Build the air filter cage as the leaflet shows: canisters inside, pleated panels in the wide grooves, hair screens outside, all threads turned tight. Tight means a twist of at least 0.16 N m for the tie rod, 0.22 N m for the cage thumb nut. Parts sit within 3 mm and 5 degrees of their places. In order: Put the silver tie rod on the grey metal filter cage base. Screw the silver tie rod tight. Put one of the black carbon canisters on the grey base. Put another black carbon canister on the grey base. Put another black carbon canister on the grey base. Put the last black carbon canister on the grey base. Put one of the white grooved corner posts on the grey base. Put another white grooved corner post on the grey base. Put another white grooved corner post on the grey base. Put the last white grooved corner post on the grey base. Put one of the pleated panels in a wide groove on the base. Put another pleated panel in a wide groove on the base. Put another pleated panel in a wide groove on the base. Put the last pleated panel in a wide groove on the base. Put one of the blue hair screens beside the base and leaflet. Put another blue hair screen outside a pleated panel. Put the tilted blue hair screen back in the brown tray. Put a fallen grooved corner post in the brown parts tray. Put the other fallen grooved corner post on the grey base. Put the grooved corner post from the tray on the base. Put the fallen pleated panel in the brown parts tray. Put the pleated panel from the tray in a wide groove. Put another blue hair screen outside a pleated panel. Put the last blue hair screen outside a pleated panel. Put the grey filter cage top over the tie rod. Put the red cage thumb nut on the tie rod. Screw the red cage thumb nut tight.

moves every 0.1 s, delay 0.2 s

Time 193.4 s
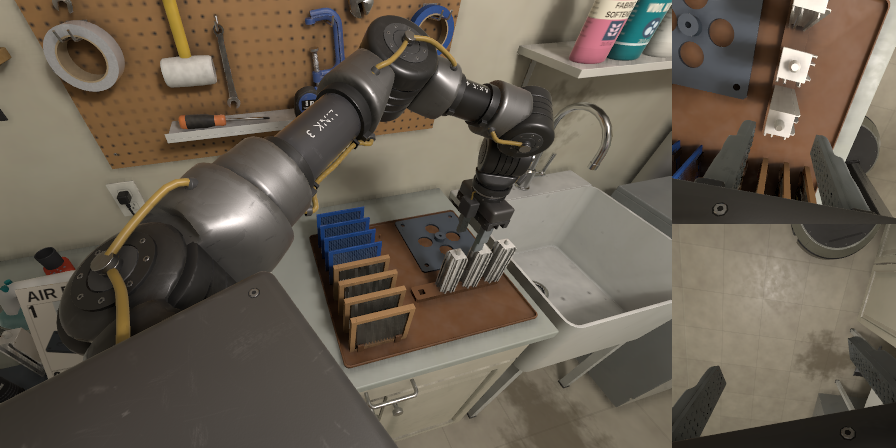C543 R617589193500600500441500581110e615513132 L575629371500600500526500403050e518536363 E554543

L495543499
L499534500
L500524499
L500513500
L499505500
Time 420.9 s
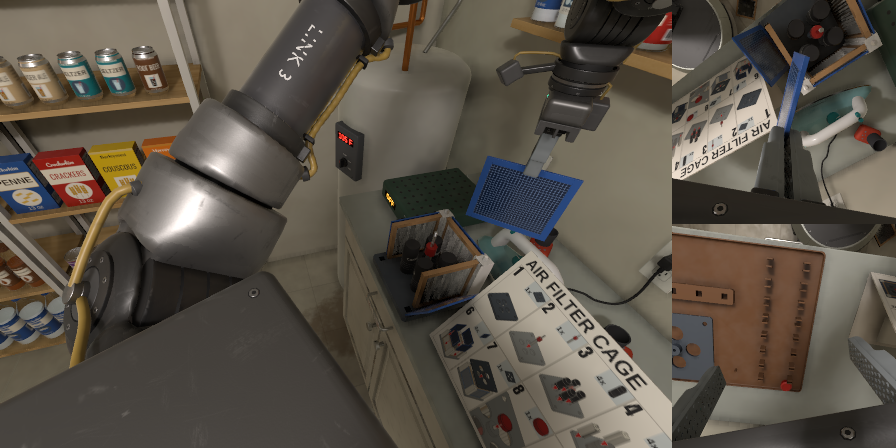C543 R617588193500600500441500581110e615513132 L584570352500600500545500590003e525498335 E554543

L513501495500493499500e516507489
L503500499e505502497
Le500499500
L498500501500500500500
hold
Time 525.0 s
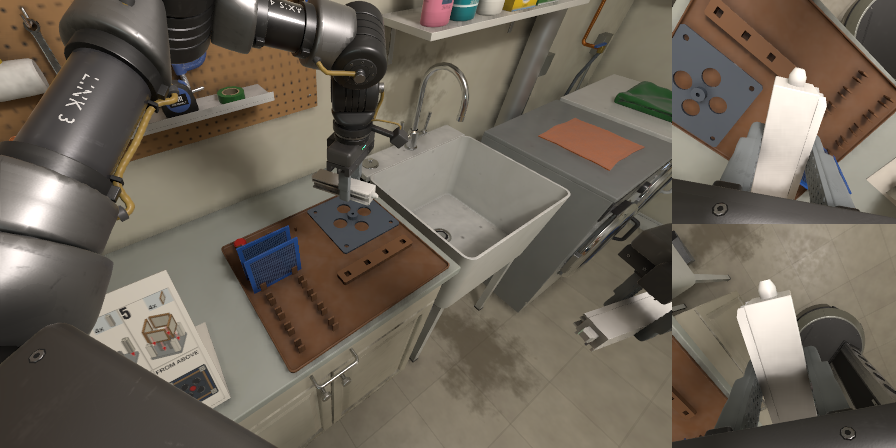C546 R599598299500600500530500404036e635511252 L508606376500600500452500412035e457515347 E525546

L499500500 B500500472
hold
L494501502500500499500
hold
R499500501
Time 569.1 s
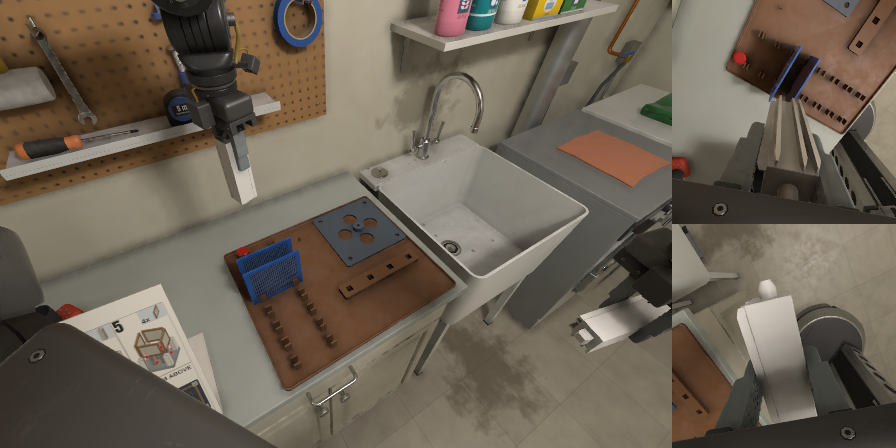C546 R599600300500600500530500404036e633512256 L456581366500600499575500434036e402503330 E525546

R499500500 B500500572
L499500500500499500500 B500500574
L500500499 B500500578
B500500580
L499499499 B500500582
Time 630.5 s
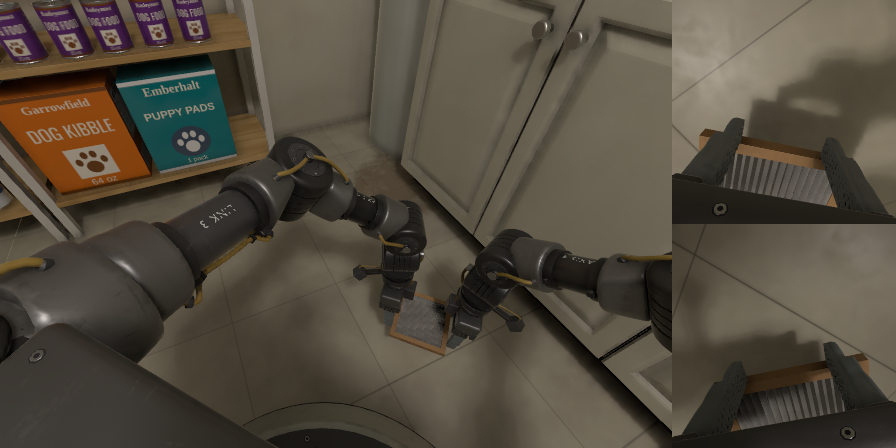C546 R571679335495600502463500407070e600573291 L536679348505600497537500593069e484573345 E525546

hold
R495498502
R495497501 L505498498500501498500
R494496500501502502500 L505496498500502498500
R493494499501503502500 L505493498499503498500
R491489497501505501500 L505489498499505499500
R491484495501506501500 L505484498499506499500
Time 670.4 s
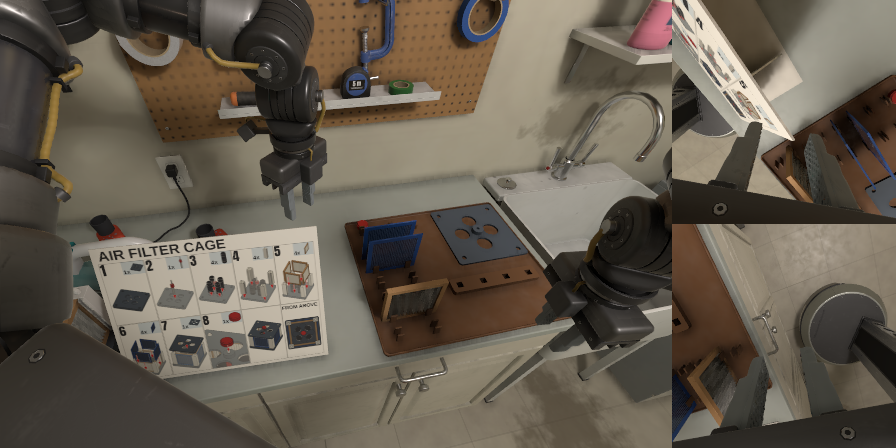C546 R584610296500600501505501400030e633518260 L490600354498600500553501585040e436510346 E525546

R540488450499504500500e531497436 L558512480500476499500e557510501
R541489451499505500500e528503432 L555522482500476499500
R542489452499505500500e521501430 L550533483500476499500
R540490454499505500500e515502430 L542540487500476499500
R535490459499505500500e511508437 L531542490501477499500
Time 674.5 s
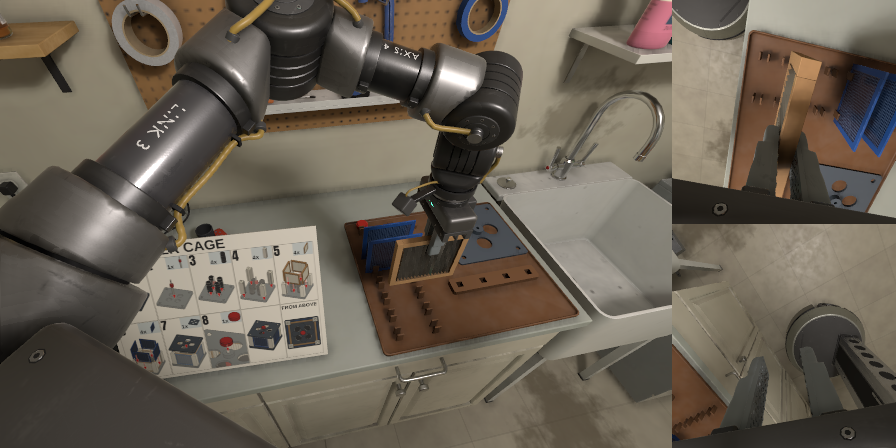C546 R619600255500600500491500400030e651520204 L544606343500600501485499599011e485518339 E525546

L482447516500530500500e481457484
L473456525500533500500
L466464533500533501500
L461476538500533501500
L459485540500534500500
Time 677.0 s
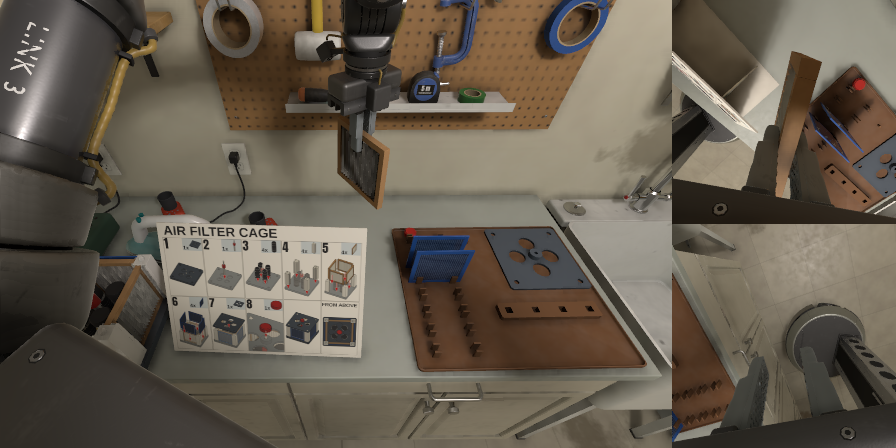C546 R619600255500600500491500400030e651520204 L512577374500600500584500554011e460497336 E525546

L498500500 B500500574
B500500578
R499500501 B500500579
L499499499 B500500582
B500500582
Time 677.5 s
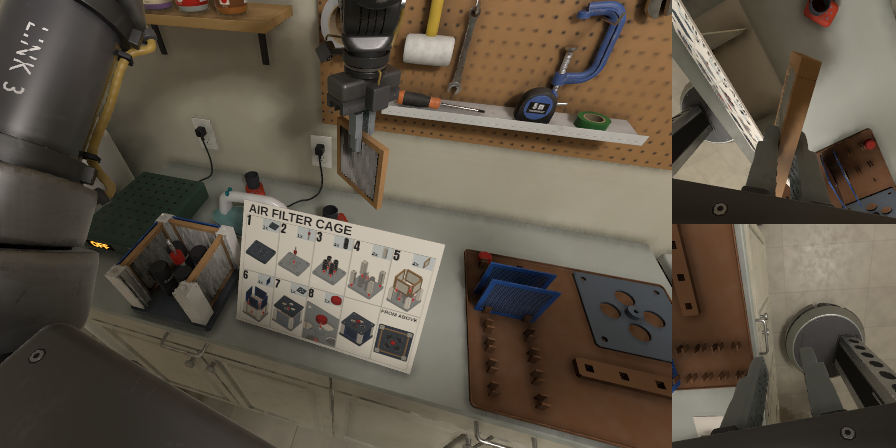C546 R619600255500600500491500400030e651520204 L512577374500600500584500554011e460497336 E525546

B500500582
B500500581
B500500579
B500500576
B500500572
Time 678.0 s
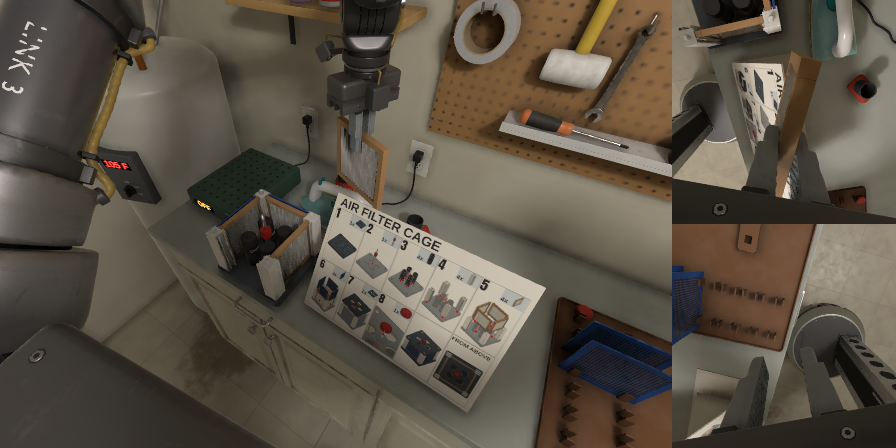C546 R619600255500600500491500400030e651520204 L512577373500600500584500554011e460497336 E525546

B500500568
B500500563
B500500558
R500499499 B500500551
L501500500 B500500544
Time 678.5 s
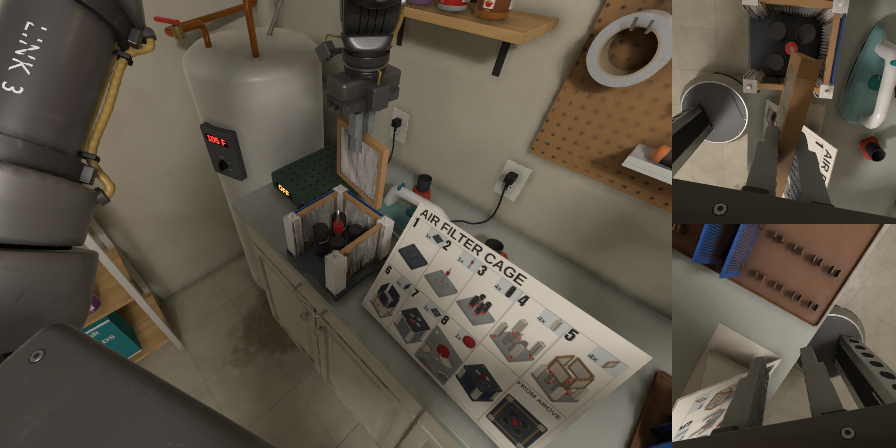C546 R619600255500600500491500400030e651520204 L512577374500600500584500554011e460497336 E525546

R500500498 B500500537
L502499499 B500500529
B500500521
R501500499 B500500513
L501500499
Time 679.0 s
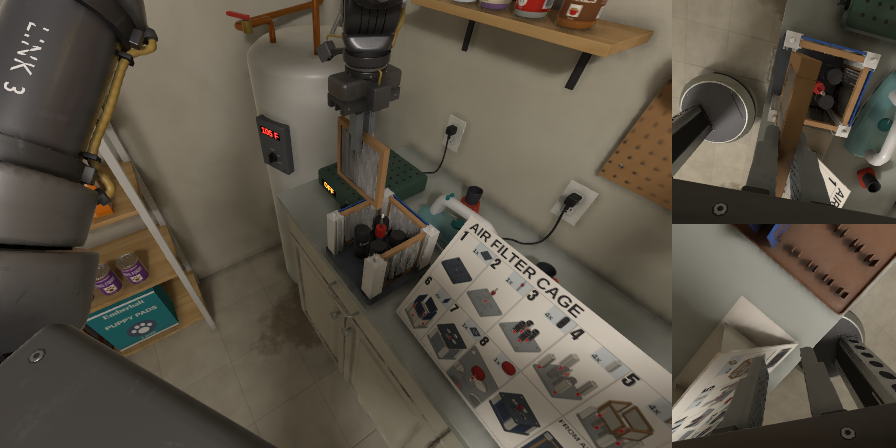C546 R619600255500600500491500400030e651520204 L512577374500600500584500554011e461497336 E525546

R501500499 L501500499
hold
hold
hold
hold
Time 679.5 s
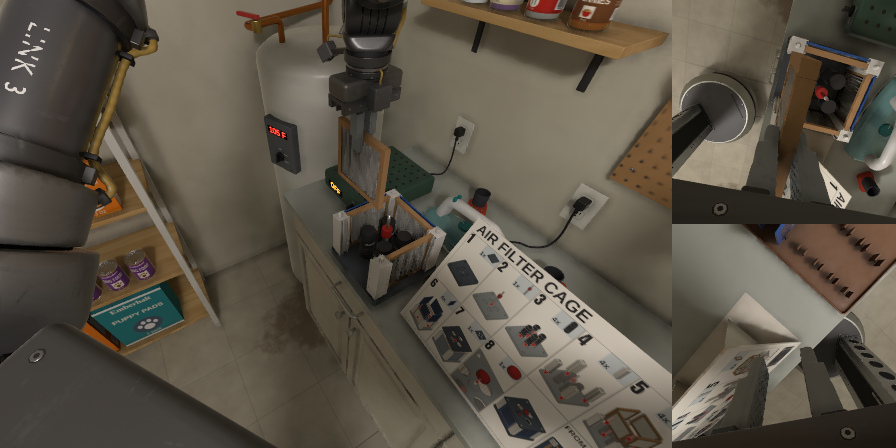C546 R620600255500600500491500400030e651520204 L512577374500600500584500554011e461497336 E525546

L501513500500501500500
L503527500500502500500
L506545501500502500500
L507556502500502500500e502538522
L504561501
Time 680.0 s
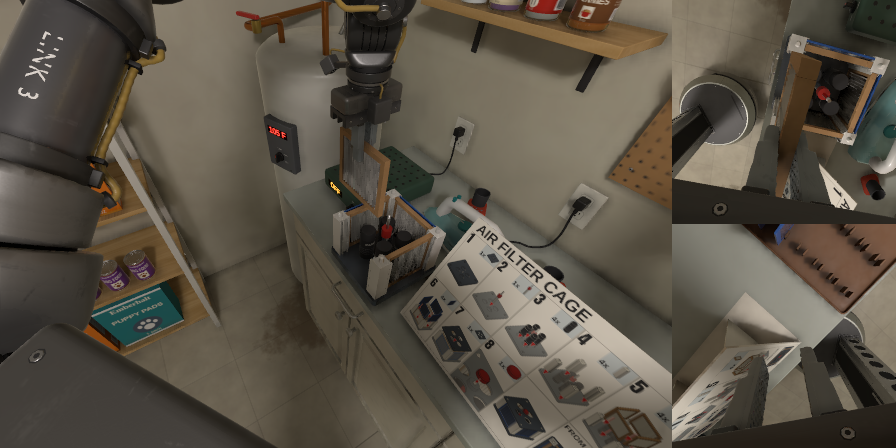C546 R620600255500600500491500400030e651520204 L514587374500600500585500553011e462503340 E525546

L502556501
L500542500
L500527499
L500512499
hold
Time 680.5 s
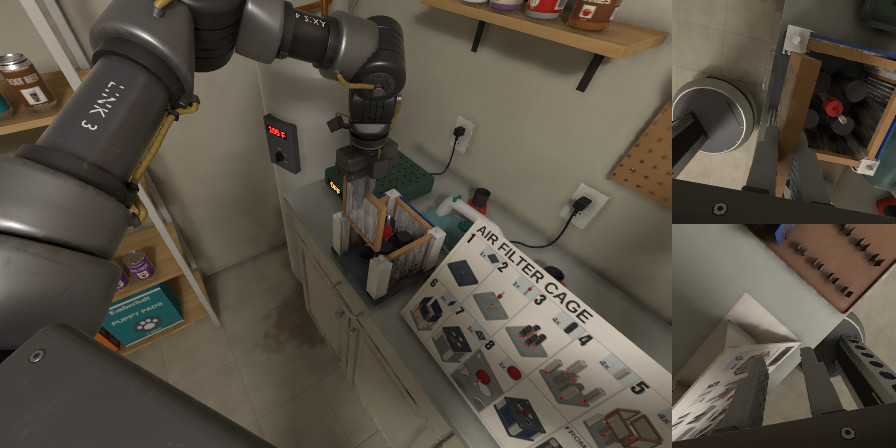C546 R620600255500600500491500400030e651520204 L515612374500600500586500552011e463519348 E525546

hold
hold
hold
hold
hold
L499500499
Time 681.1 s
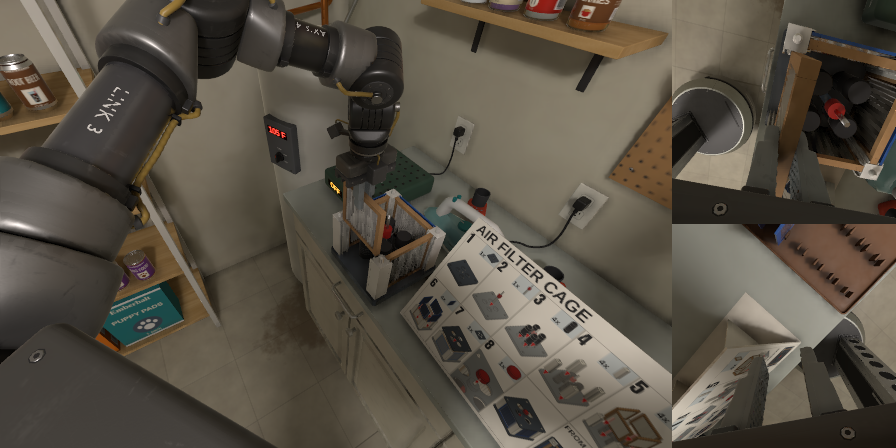C546 R620600255500600500491500400030e651520204 L515613374500600500586500552011e463520348 E525546

L499501499
L500503500
L500505500
L500505500
L500505500
L500505500
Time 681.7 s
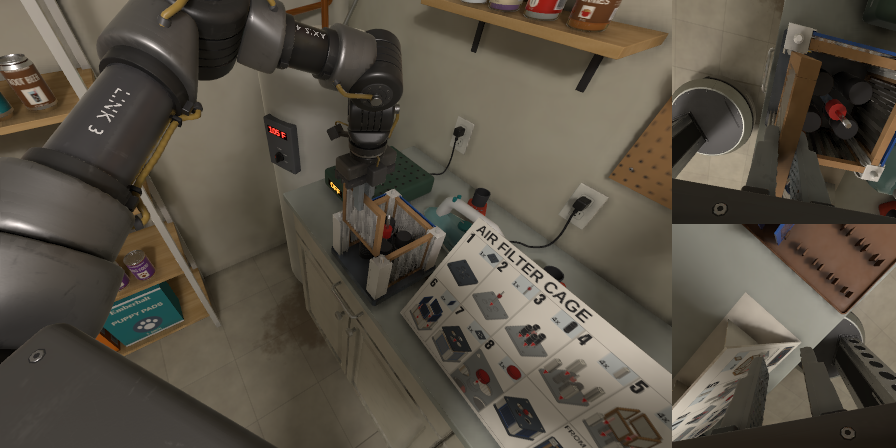C546 R620600255500600500491500400030e651520204 L515614374500600500586500552011e463521349 E525546

L499504500
hold
hold
hold
L500511499
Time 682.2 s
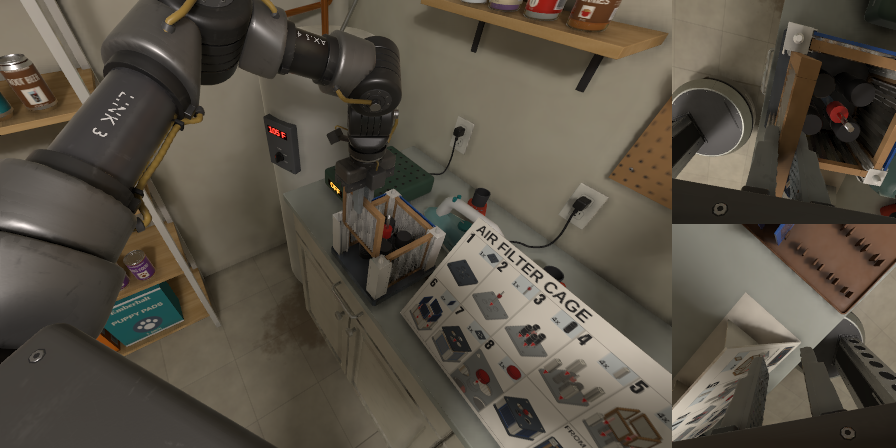C546 R620600255500600500491500400030e651520204 L515616374500600500586500552011e463522349 E525546

L500524499
L500534500
L500538501e501532508
L500540501e502533507
L499539500e503530505
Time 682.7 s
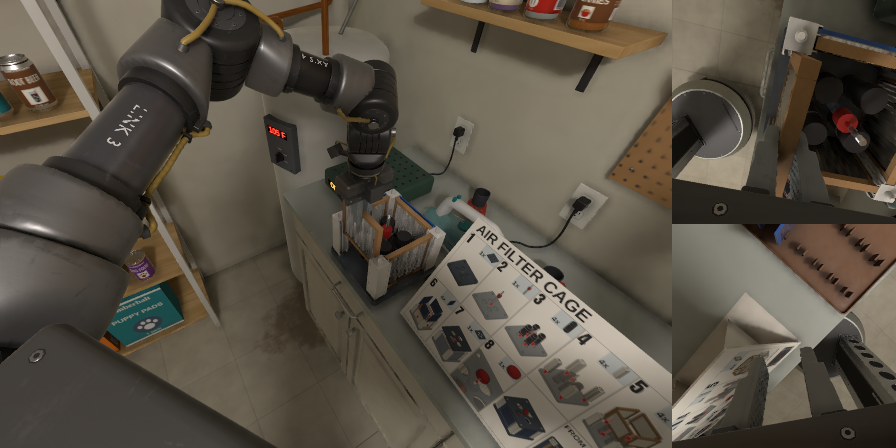C546 R620600255500600500491500400030e651520204 L515628374500600500586500552011e464531351 E525546

L500535499e504525503
L500531499e504521502
L500522499e503514501
L500513500e503507500
hold
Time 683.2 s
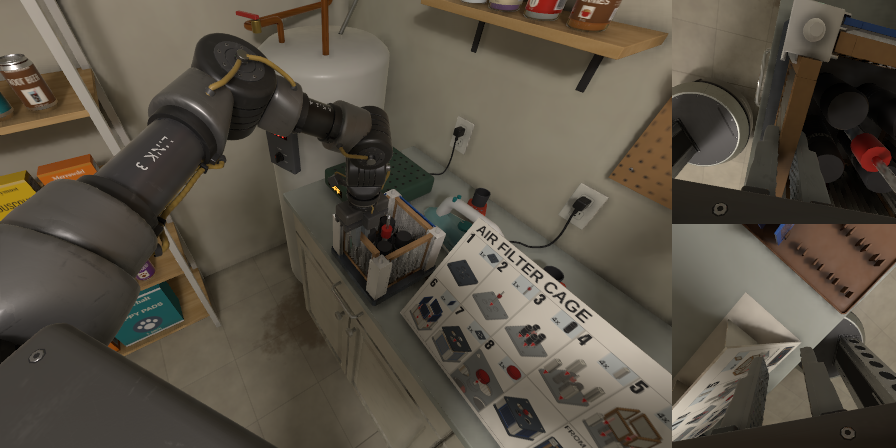C546 R620600255500600500491500400030e651520204 L515646374500600500586500552011e466544353 E525546

hold
hold
L499500500500500500515
hold
hold
hold
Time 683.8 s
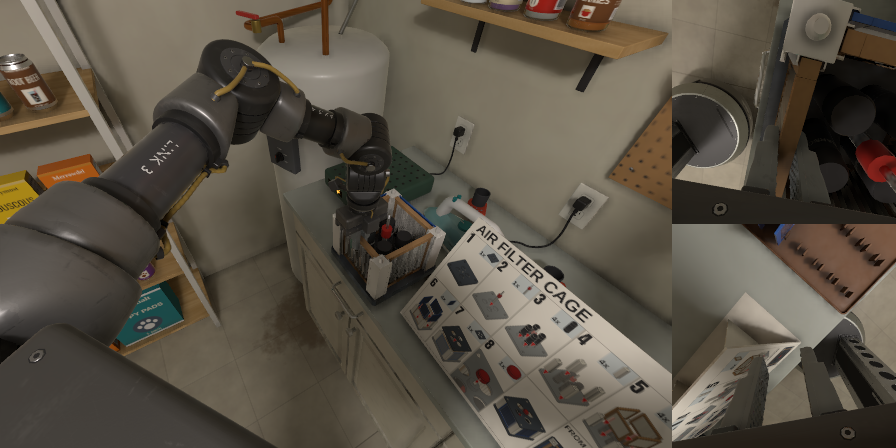C546 R620600255500600500491500400030e651520204 L515647374500600500586500552016e466544353 E525546

L500498500
L500489500
L500477500
L500465500500501500500
L500459499500504500514
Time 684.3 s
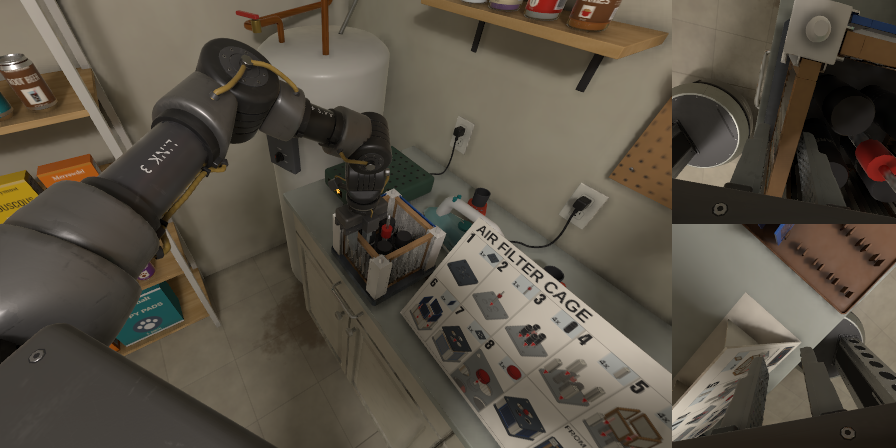C546 R620600255500600500491500400030e651520204 L515644374500600500586500552026e465541353 E525546

L500460499500512500500
L500464500500522500500
L500469500500529500500
L500469501500532500500e498479495
L501469502500534500500
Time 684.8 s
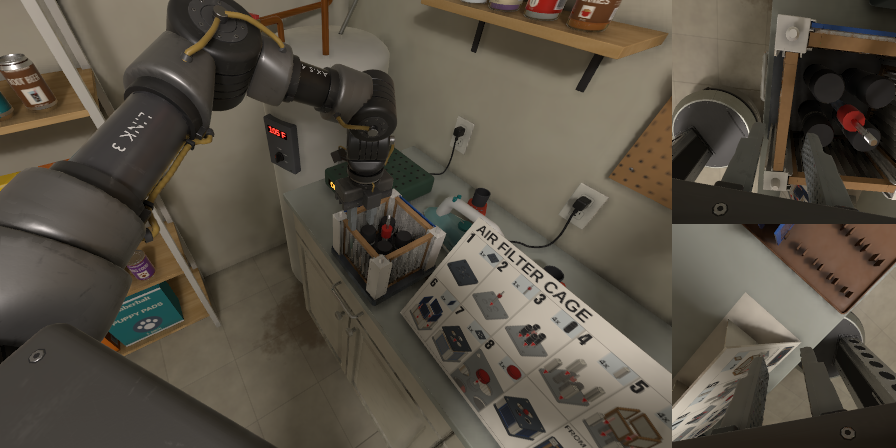C546 R620600255500600500491500400030e651520204 L515625374500600500595500532040e463527351 E525546

L502469504500534500500
L505471508500534501500e508484492
L508472512500533501500e513488492
L512477516499534500500e519493492
L513481519500534500500e523496492
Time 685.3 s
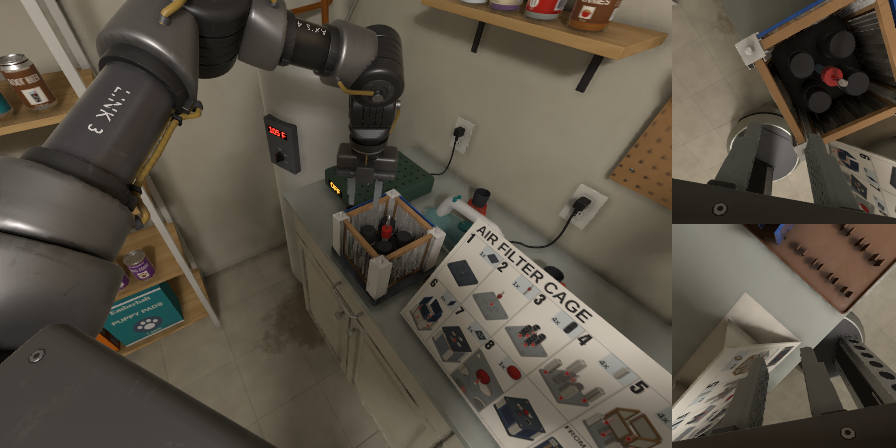C546 R620600255500600500491500400030e651520204 L516610376500600500596500473040e466518347 E525546

L514487521500534500500e526503493
L513492520500534500500e528506493
L511496517500534500500e526510494
L510498514501533500500e522509494
L507499510501527500500e517509496
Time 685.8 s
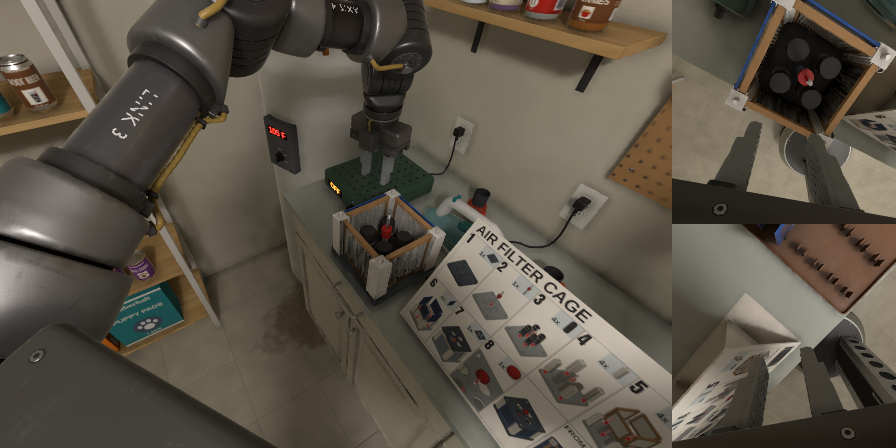C546 R620601255500600500491500400030e651520204 L523602386500600499564499423040e478520343 E525546

L504499507500519500500
L502500503500510500500
hold
hold
hold
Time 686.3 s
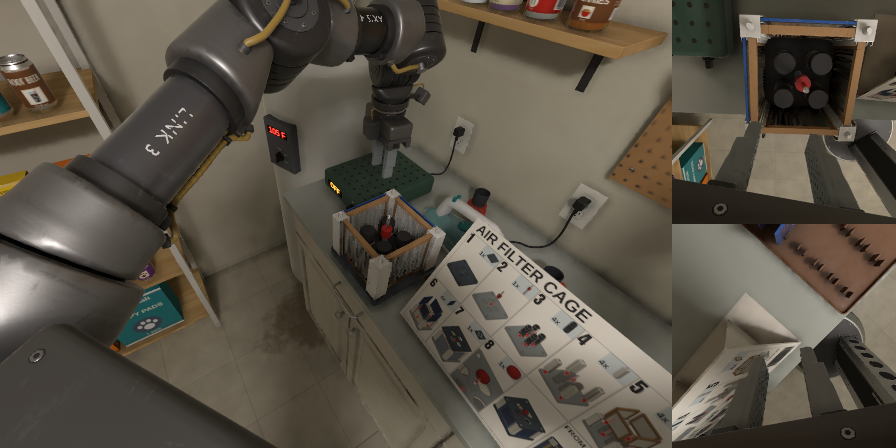C546 R620600255500600500491500400030e651520204 L526602390500600500533500406040e484522342 E525546

hold
B500500497
B500500490
B500500482
B500500474
R501500498 B500500467
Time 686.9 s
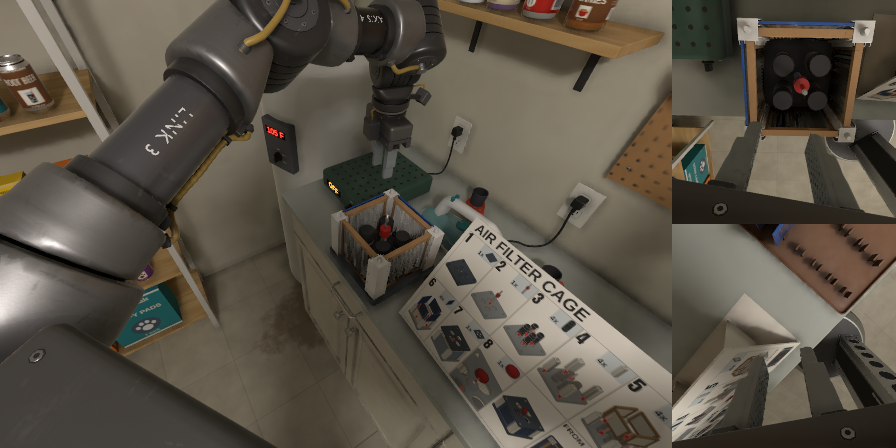C546 R620600254500600500491500400030e651520202 L526602390500600500534500406040e485522341 E525546

L502499499 B500500460
B500500454
R500500499 B500500448
B500500443
L500500499 B500500437
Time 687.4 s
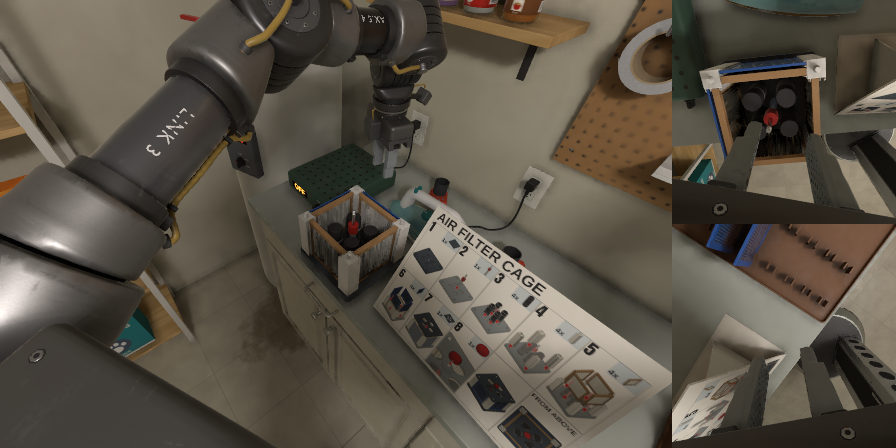C546 R620600254500600500491500400030e651521200 L526602390500600500534500406040e487522342 E525546

L501500499 B500500433
B500500428
B500500426
R500500499 B500500422
B500500419
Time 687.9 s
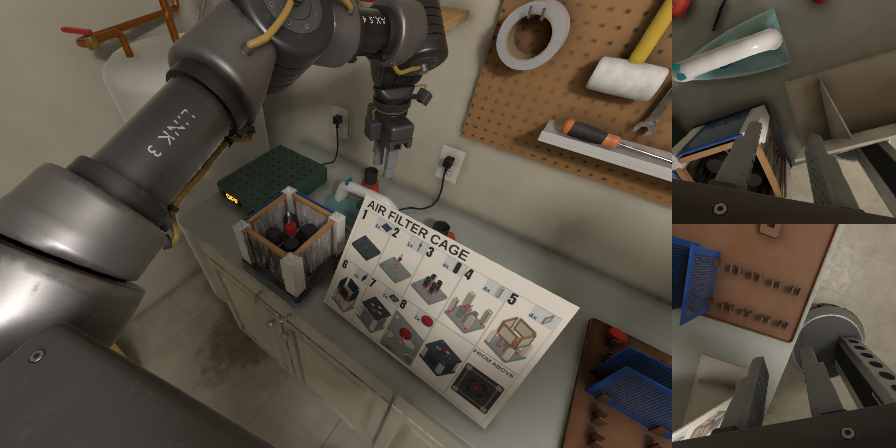C546 R620600254500600500491500400030e651521199 L526602390500600500534500406040e488522341 E525546

B500500418
B500500417
B500500416
B500500416
B500500417
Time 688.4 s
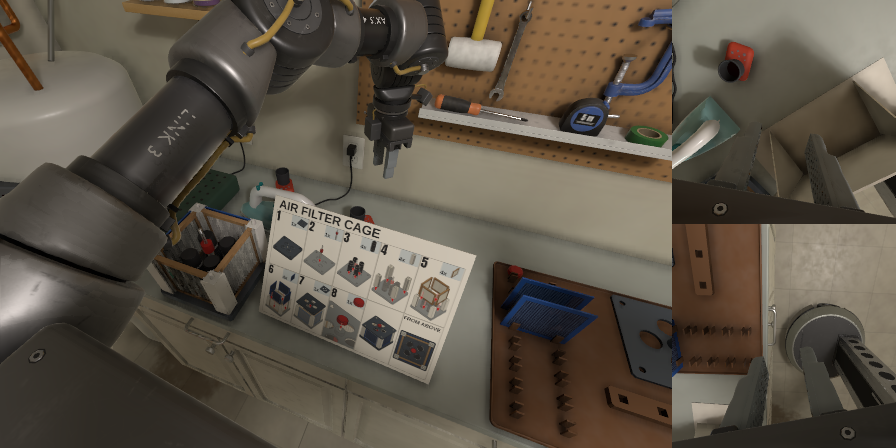C546 R620601254500600500491500400030e650521198 L526602390500600500534500406040e488522342 E525546

B500500419
B500500422
B500500426
B500500429
R499499500 B500500434
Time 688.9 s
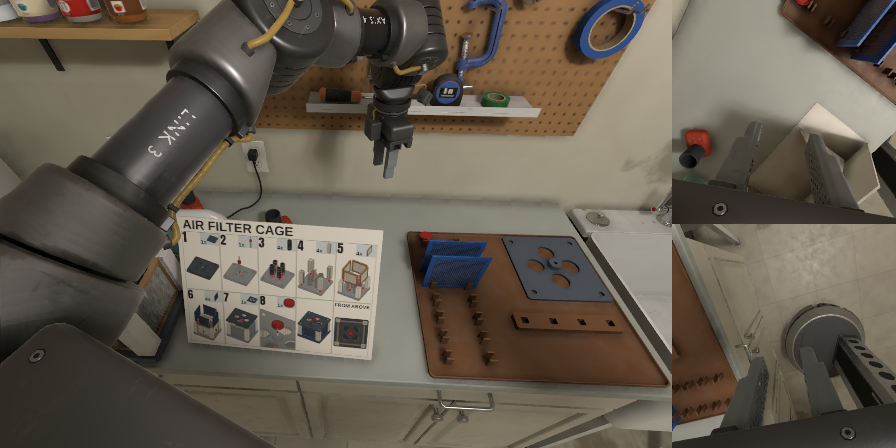C546 R620601254500600500491500400030e650521199 L526602390500600500534500406040e488522342 E525546

B500500438
B500500443
B500500449
B500500455
R499500501 L498500500 B500500462
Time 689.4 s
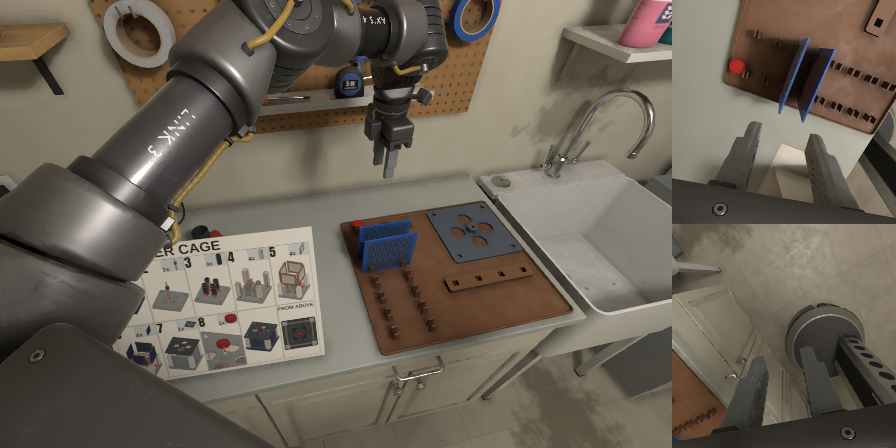C546 R620600254500600500491500400030e651521201 L526602390500600500534500406040e486522342 E525546

B500500468
L498500501 B500500476
B500500482
R499499501 L498500501 B500500490
hold
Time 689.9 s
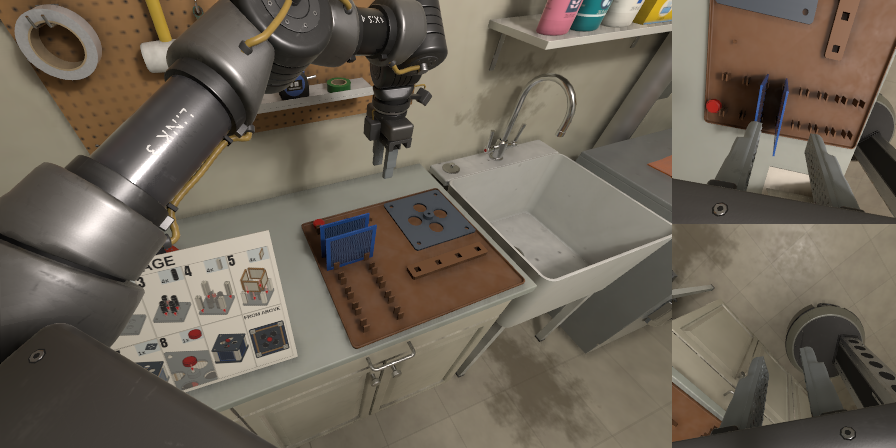C546 R620601254500600500491500400030e651521203 L526602390500600500534500406040e484522342 E525546

hold
hold
hold
hold
hold
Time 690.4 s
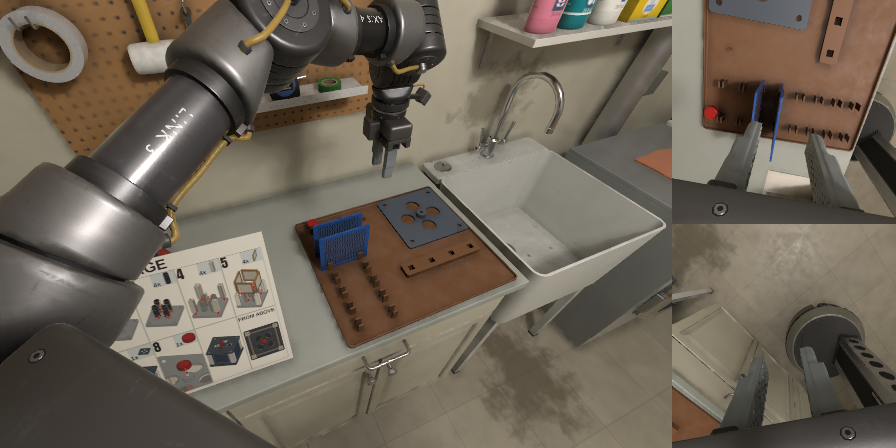C546 R620600254500600500491500400030e651520204 L526602390500600500534500406040e484522341 E525546

L496508500
L492519501500499500500
L487531503500497500500
L483539504500496500500e482524515
L482542504500497500500e481527515
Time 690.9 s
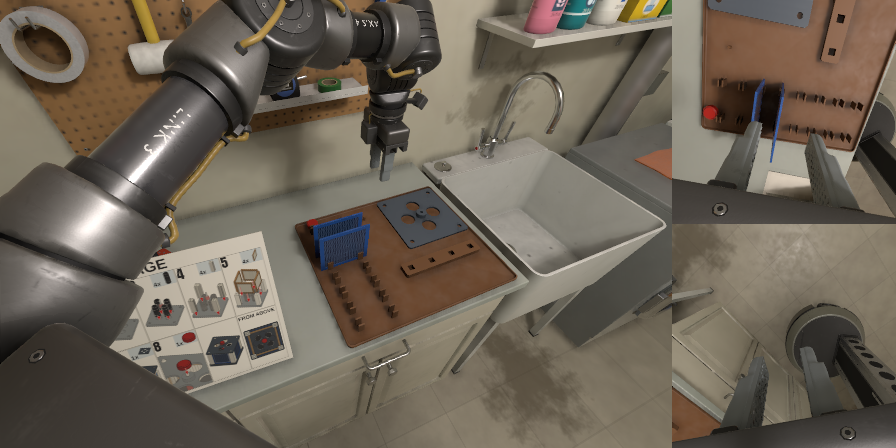C546 R620600255500600500491500400030e651520204 L524607390500600500534500406040e480525345 E525546

L483541503500497500500e483526513
L490531502
L495521500
L499510500
hold
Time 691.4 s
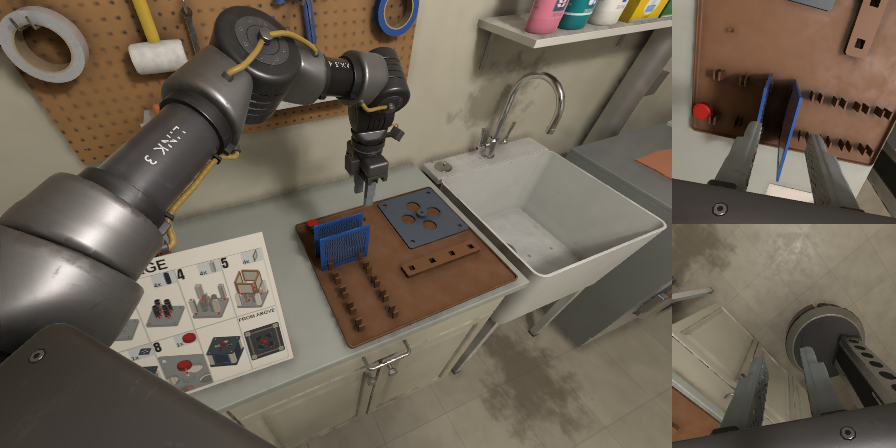C546 R620600254500600500491500400030e651521204 L517625391500600500539500408040e474537349 E525546

hold
hold
L495505495500500500486
L489512489
L481520482
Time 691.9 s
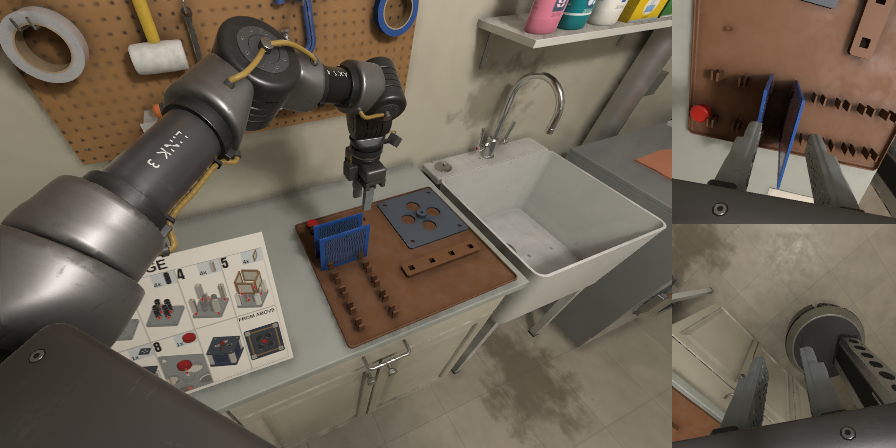C546 R620601254500600500491500400030e651521204 L516628391500600500539500408037e473537350 E525546

L477525479500501499500
L481529483
L488531489
L495526495
L499519498
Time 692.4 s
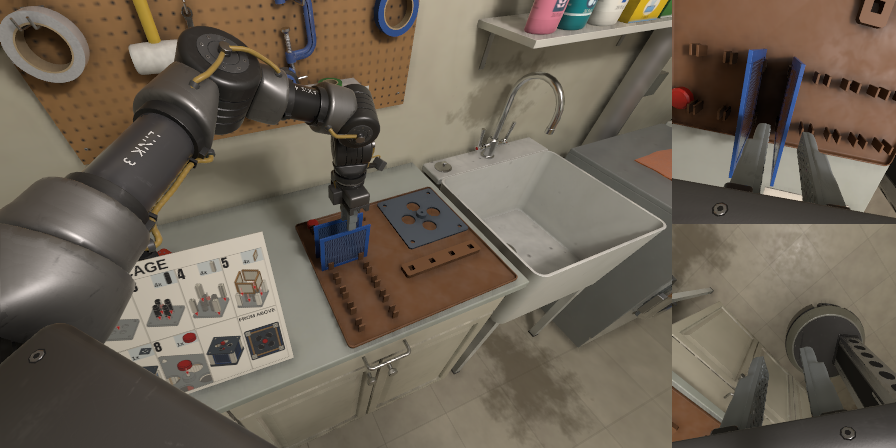C546 R620600254500600500491500400030e652521204 L507641383500600500538500408026e461543354 E525546

L500509500
hold
hold
L500500500500500500474
L500500500
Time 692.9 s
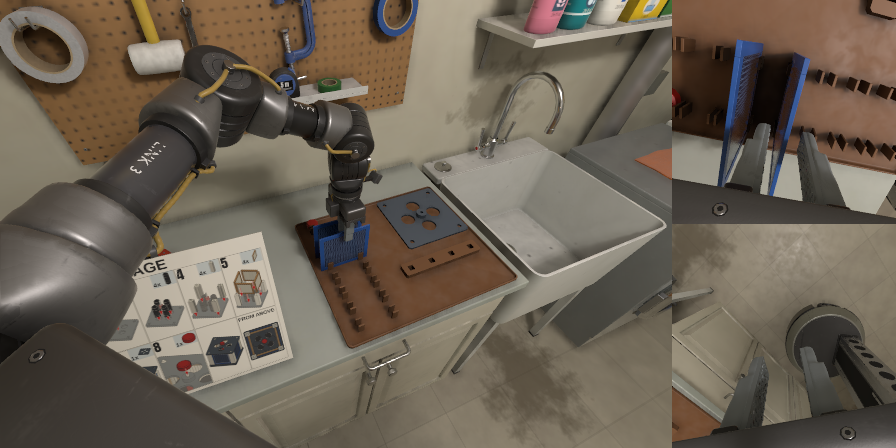C546 R620601255500600500491500400030e651521204 L507646382500600500538500408026e460546354 E525546

hold
hold
hold
hold
hold
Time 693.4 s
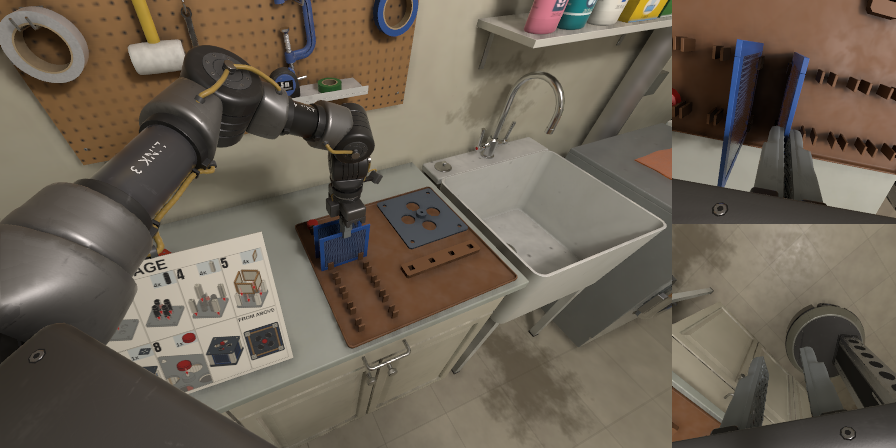C546 R620601254500600500491500400030e651521204 L507646382500600500538500408003e460546354 E525546

hold
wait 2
L500489500
L500476500
L500459500
L499449499
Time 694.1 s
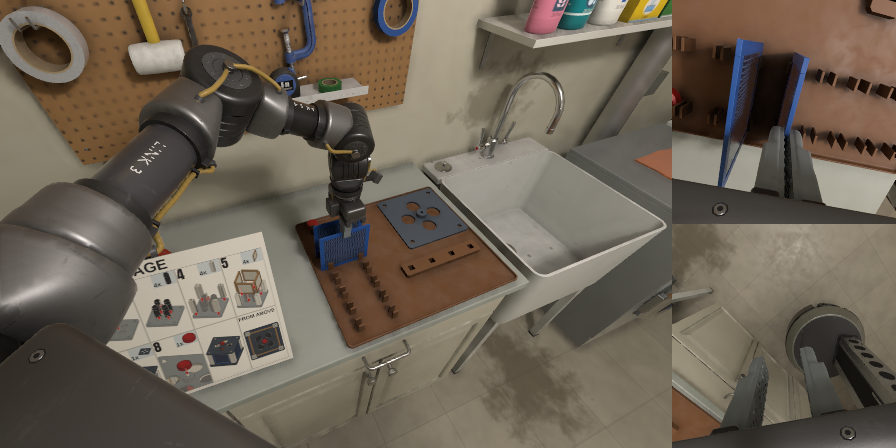C546 R620601254500600500491500400030e651520204 L507643382500600500538500408003e459543354 E525546

L500442499
L500440499
L500440500
L500439500500499500500
L500440500500495500500e503461485
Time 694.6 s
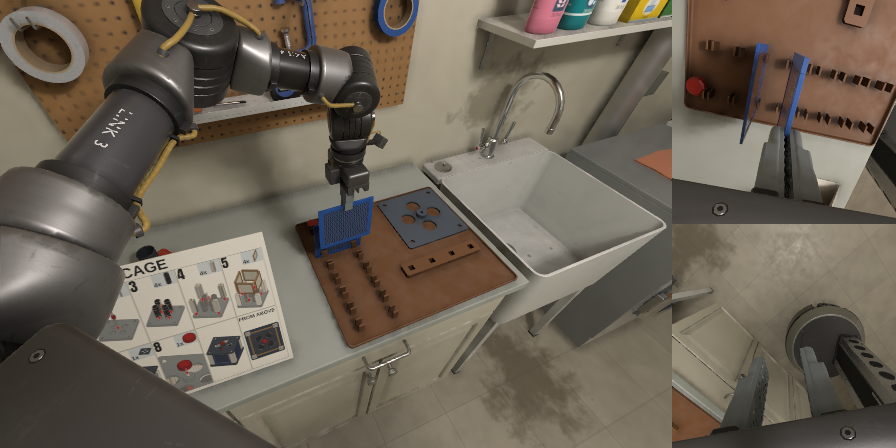C546 R620601254500600500491500400030e651521204 L507616382501600500538500408003e456525351 E525546

L500439500500491501500e507458481
L499440499500485501500e509460479
L498442496500481500500e506461478
L492451487500479500500e493464479
L485462478500480500500e481468482
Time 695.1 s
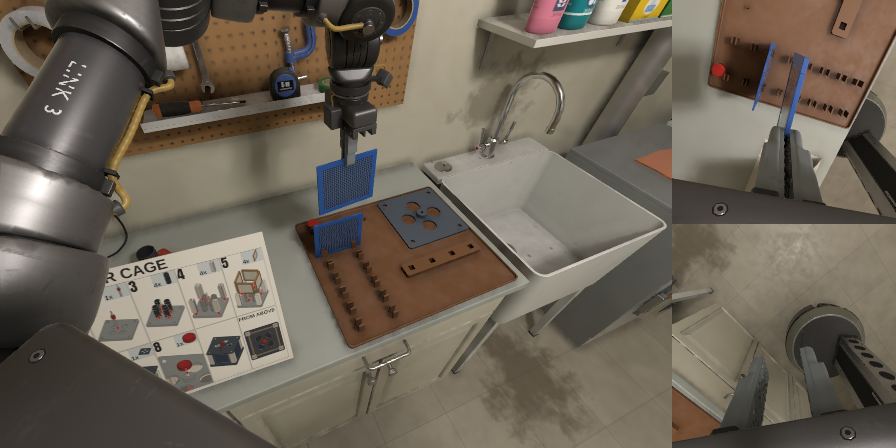C546 R620600254500600500491500400030e651520204 L507585382500600501552500415003e458505342 E525546

L482479476499484500500e476479489
L485491481499489500500e480488494
L492498489499494500500e489494497
hold
L501501500
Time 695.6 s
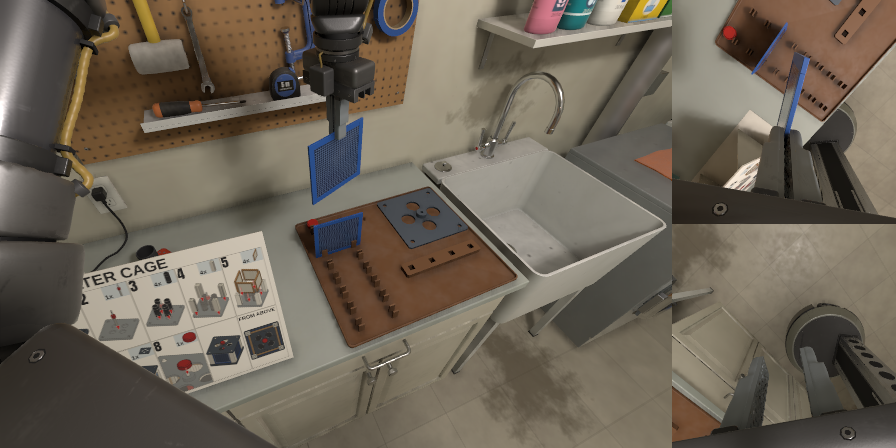C546 R620600255500600500491500400030e652521204 L500571373500600500574500433003e449494336 E525546

hold
hold
B500500502
B500500507
B500500516
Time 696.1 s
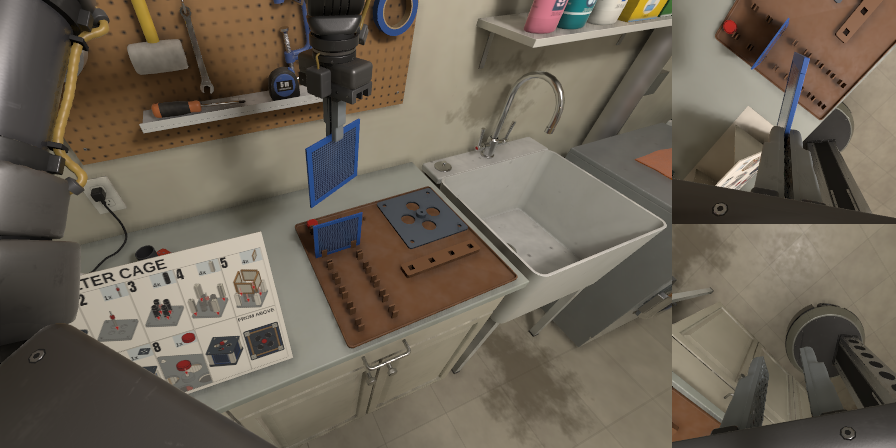C546 R620600254500600500491500400030e651520204 L500572372500600500575500433003e448494336 E525546

B500500526
R499500502 B500500534
L498500501 B500500542
L497500500 B500500549
L497500500500499500500 B500500556
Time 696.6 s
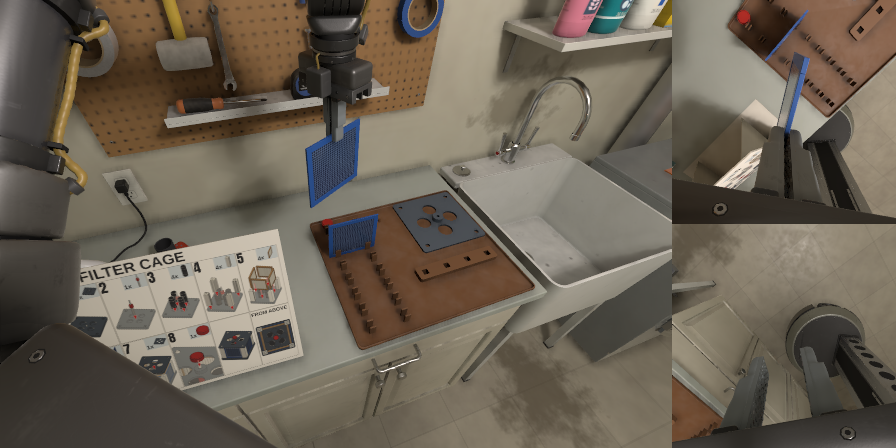C546 R619601255500600500491500400030e651520207 L500572372500600500575500433003e446494335 E525546

B500500561
B500500568
B500500572
R499499501 B500500575
B500500578
